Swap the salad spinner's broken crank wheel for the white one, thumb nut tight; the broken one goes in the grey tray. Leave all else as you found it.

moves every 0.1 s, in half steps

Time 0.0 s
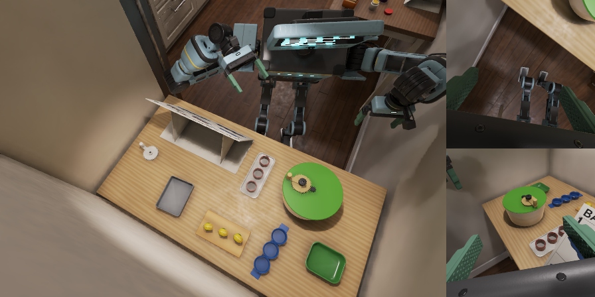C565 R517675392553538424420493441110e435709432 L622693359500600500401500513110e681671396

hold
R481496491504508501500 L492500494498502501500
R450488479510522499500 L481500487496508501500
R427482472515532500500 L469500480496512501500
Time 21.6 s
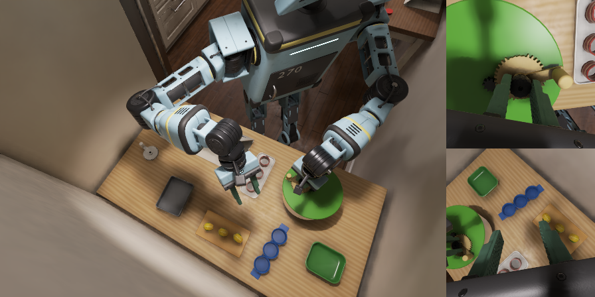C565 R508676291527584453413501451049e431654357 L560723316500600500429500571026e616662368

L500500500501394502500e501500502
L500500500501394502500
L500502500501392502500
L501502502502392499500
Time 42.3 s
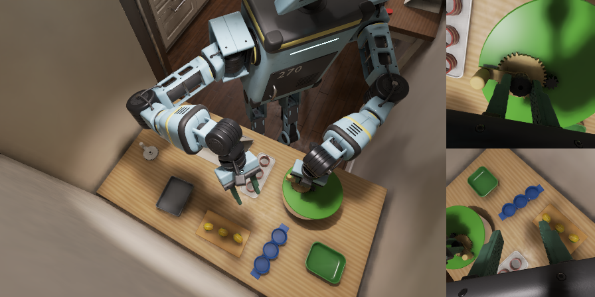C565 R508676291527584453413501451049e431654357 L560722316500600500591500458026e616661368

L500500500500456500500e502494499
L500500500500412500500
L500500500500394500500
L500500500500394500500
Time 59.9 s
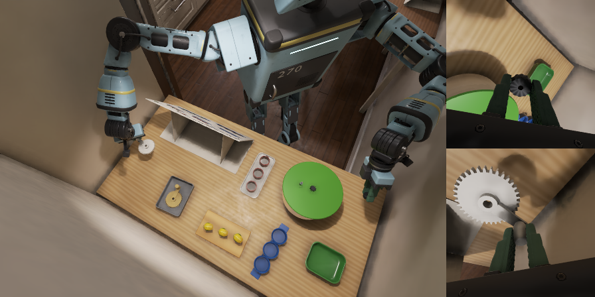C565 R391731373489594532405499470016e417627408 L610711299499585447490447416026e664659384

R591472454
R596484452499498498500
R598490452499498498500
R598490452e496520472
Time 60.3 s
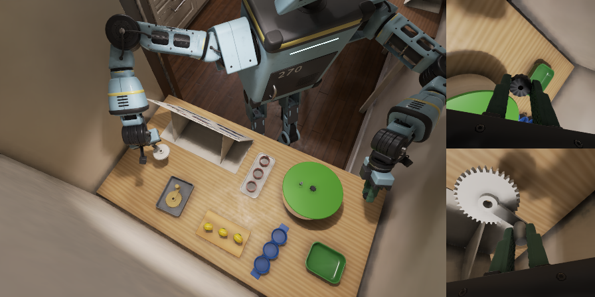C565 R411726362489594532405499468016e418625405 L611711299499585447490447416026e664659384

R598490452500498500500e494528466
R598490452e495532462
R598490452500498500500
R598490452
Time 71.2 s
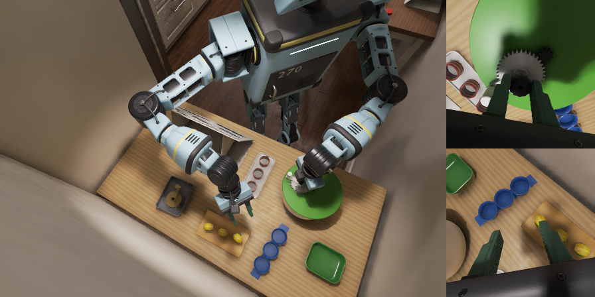C565 R504712282526583451411500454050e431657358 L560720316500600500525500403026e616663369

L500508500
hold
hold
hold
L500504500
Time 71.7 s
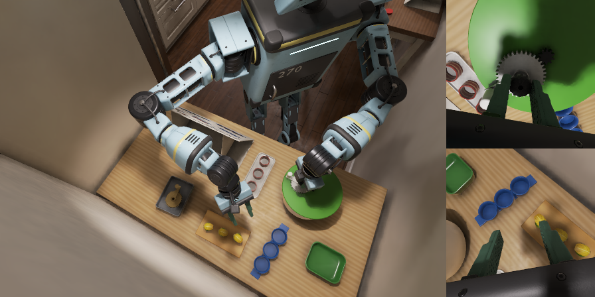C565 R504712282526583451411500454050e431657358 L560721316500600500525500403026e616663369

L500508500500508500500
L500508500500546500500
L500504500500584500500e498494499
L500504500500604500500
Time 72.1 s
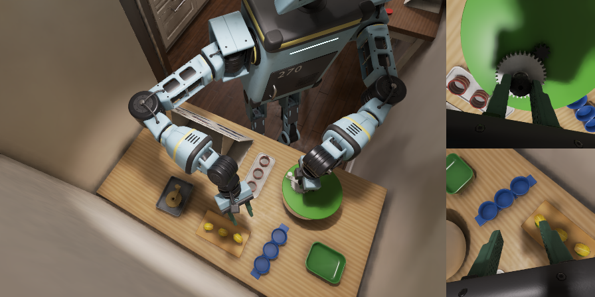C565 R504712282526583451411500454050e431657358 L560722316500600500494500400026e616663369

L500504500500608500500
L500504500500610500500
L500504500500610500500e499496498
L500504500500610500500
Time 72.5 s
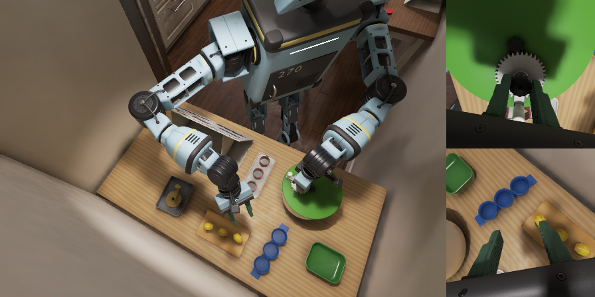C565 R504712282526583451411500454050e431657358 L560722316500600500424500435026e616662369

L500504500500610500500
L500504500500610500500
L500504500500608500500e500496500
L500504500500608500500
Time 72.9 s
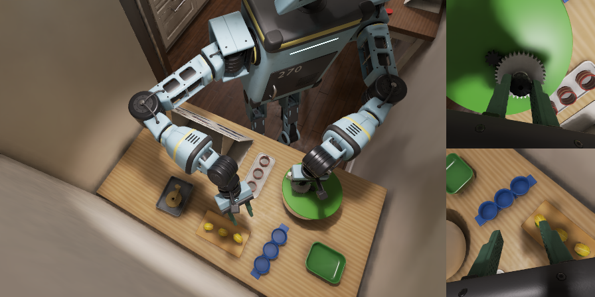C565 R504712282526583451411500454050e431657358 L560722316500600500400500509026e615662368

L500504500498610501500
L500504500499610502500e502498499
L500504500501610502500
L500504500500610500500
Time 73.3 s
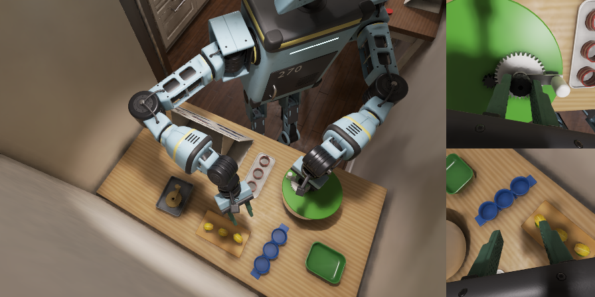C565 R504712282526583451411500454050e431657358 L560722316500600500438500578026e616661369

L500504500500608500500
L500504500500608500500e499496498
L500504500500608500500
L500504500500610500500
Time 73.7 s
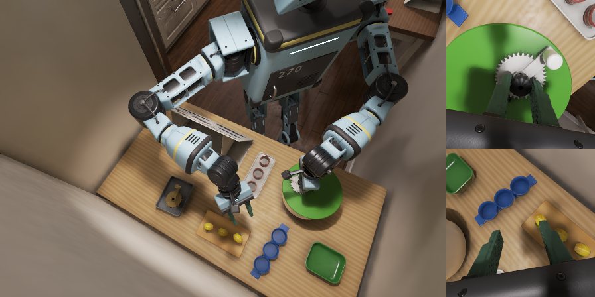C565 R504712282526583451411500454050e431657358 L560722316500600500512500599026e616661368

L500504500500610500500
L500504500500610500500e500498500
L500504500500610500500
L500504500500608500500
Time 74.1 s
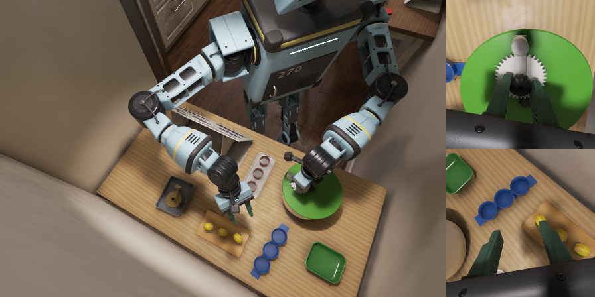C565 R504712282526583451411500454050e431657358 L560722316500600500580500559026e615660368

L500504500501608502500e502498499
L500504500501610502500
L500504500498610501500
L500504500498608501500
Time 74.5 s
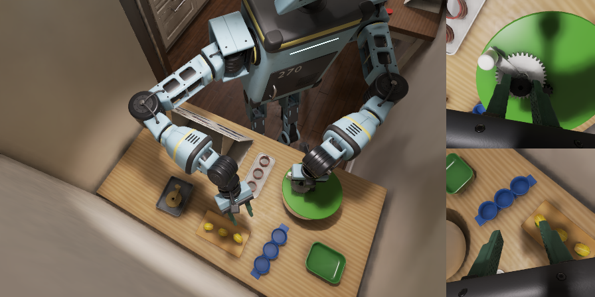C565 R504712282526583451411500454050e431657358 L560722316500600500599500484026e616660368

L500504500501602502500e500498500
L500504500501564502500
L500504500500524500500
hold
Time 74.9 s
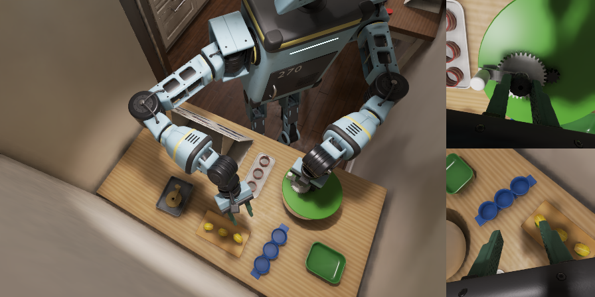C565 R504712282526583451411500454050e431657358 L560722316500600500580500440026e615660368

hold
L500504500501500502510
hold
hold
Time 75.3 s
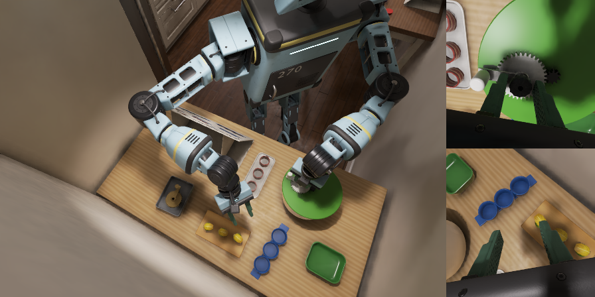C565 R504712282526583451411500454050e431657358 L560722316499600500579501439036e616660368

hold
L500500500500492500500
L500500500500454500500
L500500500502414499500
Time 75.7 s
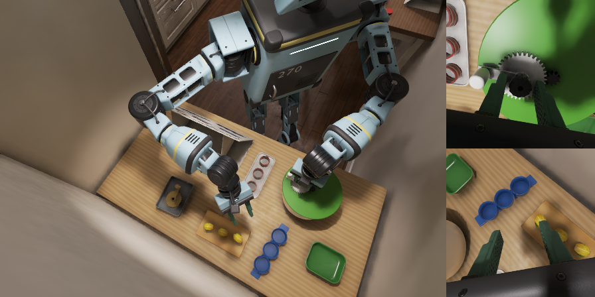C565 R504712282526583451411500454050e431657358 L560722316499600500587501451036e616660368

L500500500502394499500
L498502501499388498500e498498499
L500500500499388498500
L500500500500390500500
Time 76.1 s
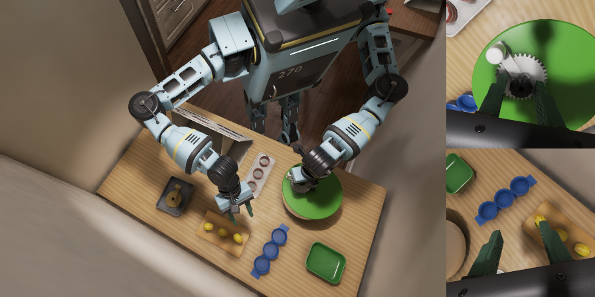C565 R504712282526583451411500454050e431657358 L560722316500600500596500529036e616661368

L500500500500390500500e500500500
L500500500502388499500
L500498500500388500500
L500502500500388500500e502500499
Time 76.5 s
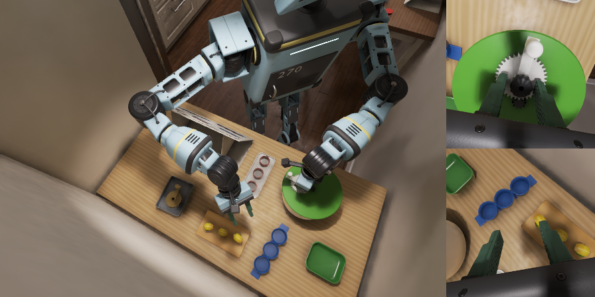C565 R504712282526583451411500454050e431657358 L560722316500600500544500590036e616661368

L500500500500390500500
L500500500500390500500
L500500500502388499500e498500501
L500500500502388499500
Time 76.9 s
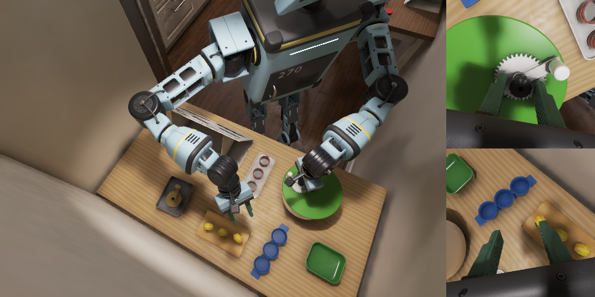C565 R504712282526583451411500454050e431657358 L560722316500600500464500593036e616661368

L500498500500390500500
L501500502500390500500
L500500500500390500500e501500502
L500502500500390500500
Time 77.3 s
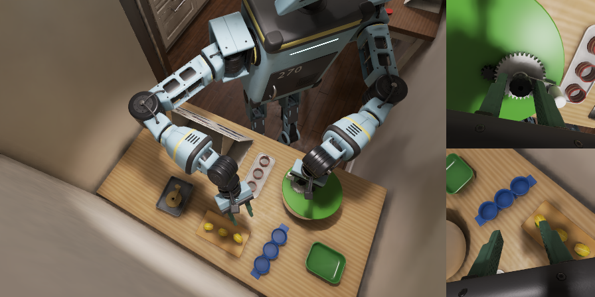C565 R504712282526583451411500454050e431657358 L560722316500600500407500537036e616662368

L500500500500388500500
L500502500501388502500e500502500
L500500500500390500500
L500498500500390500500
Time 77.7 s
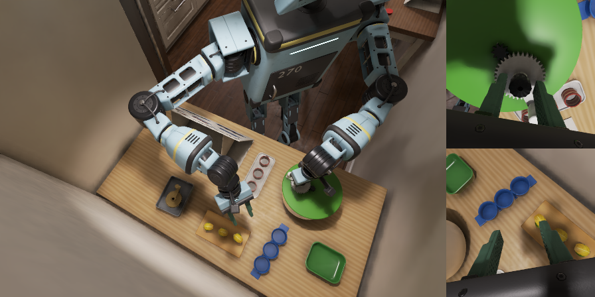C565 R504712282526583451411500454050e431657358 L560722315500600500409500457036e616662369

L498502501502388499500e500504500
L500500500500388500500
L500500500500388500500
L502498499500390500500e501500502
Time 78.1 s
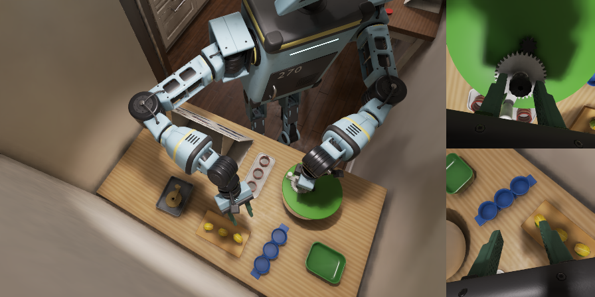C565 R504712282526583451411500454050e431657358 L560722316500600500470500405036e616663368

L500500500500390500500
L500500500500396500500
L500502500502434499500
L500500500500476500500
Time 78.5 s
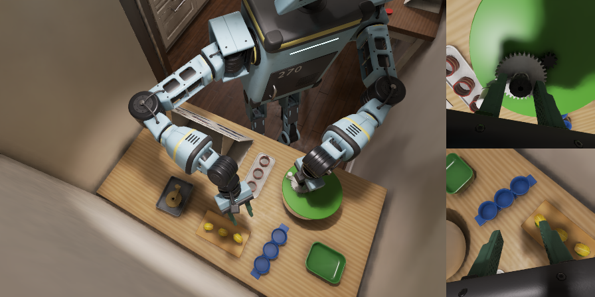C565 R504712282526583451411500454050e431657358 L560722316500600501537501407036e615664369

hold
L500500500500500500463
hold
hold
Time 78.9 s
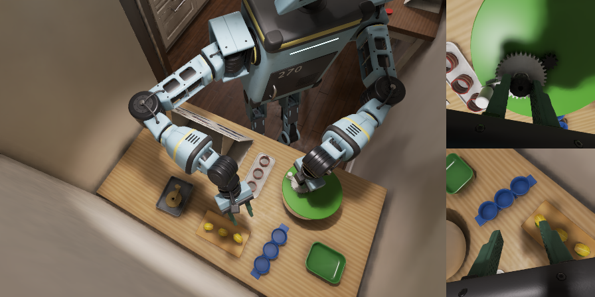C565 R504712282526583451411500454050e431657358 L560722316500600500539500408026e615664369

hold
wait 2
L500500500500546500500e502492499
L500500500500592500500
L500500500500610500500
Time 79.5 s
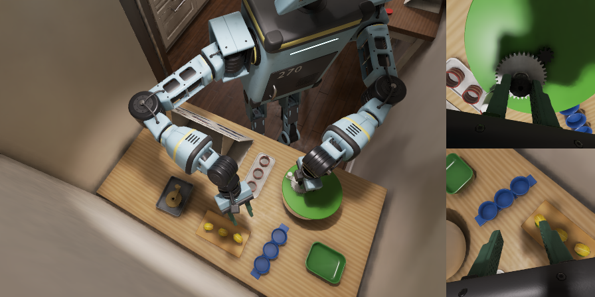C565 R504712282526583451411500454050e431657358 L560722316500600500507500400026e616663369

L500500500500610500500
L500500500500610500500e502494499
L500500500500612500500
L500500500501612502500
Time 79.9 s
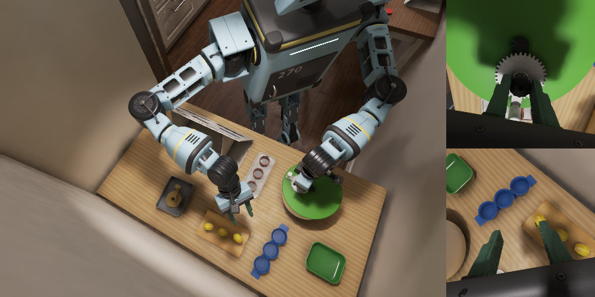C565 R504712282526583451411500454050e431657358 L560722316500600500440500420026e616663368

L500500500501612502500e501494502
L500500500498610501500
L500500500498610501500
L500502500500612500500
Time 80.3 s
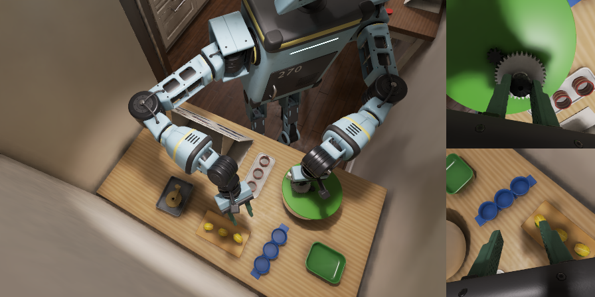C565 R504712282526583451411500454050e431657358 L560722316500600500400500500026e615662369

L499500498501612502500e502496499
L500500500501610502500
L500500500501610502500
L500500500501612502500
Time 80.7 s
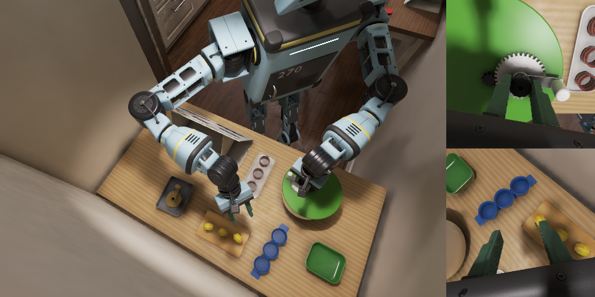C565 R504712282526583451411500454050e431657358 L560722316500600500432500573026e616662368

L500500500501612502500e500494500
L500500500501612502500
L500500500501610502500
L500502500500610500500
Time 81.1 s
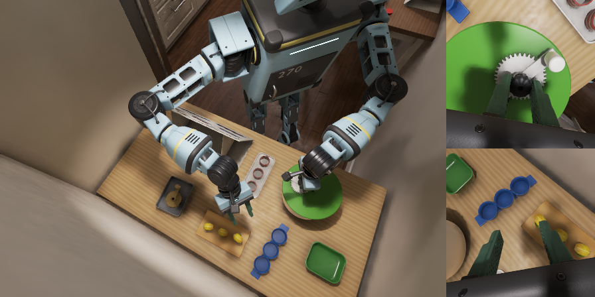C565 R504712282526583451411500454050e431657358 L560722316500600500507500600026e616661368

L500500500500612500500e500496500
L500500500501612502500
L500500500500610500500
L500500500500610500500e500496500
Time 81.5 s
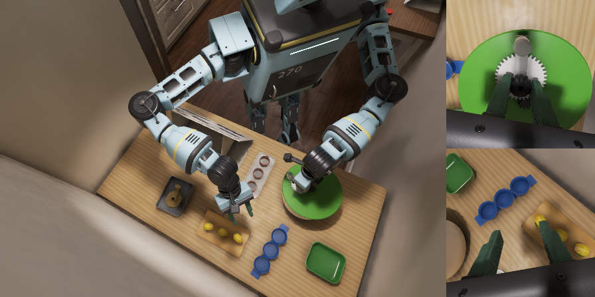C565 R504712282526583451411500454050e431657358 L560722316500600500571500570026e615661368

L500500500500612500500
L500500500498612501500
L500500500499612502500
L500502500500610500500e500494500
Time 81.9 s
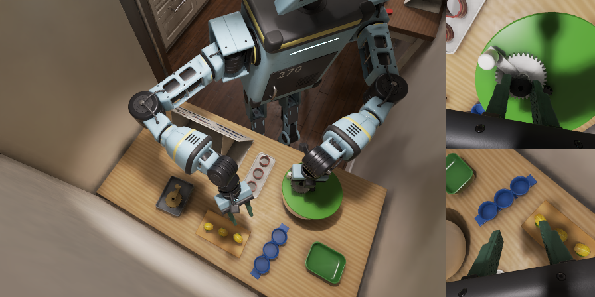C565 R504712282526583451411500454050e431657358 L560722316500600500599500485026e616661368

L500502500500602500500
L500500500501566502500
hold
L500500500501504502500
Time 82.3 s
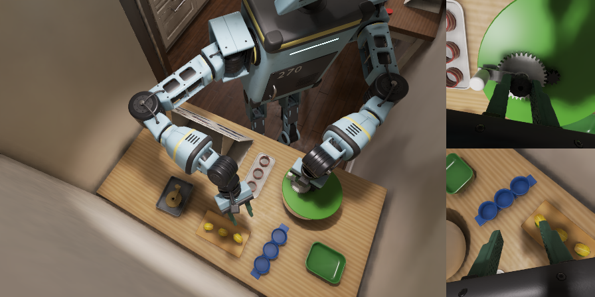C565 R504712282526583451411500454050e431657358 L560722316500600500580500440026e616660368

hold
hold
L498500499500500500510
hold
L500500500501500502500
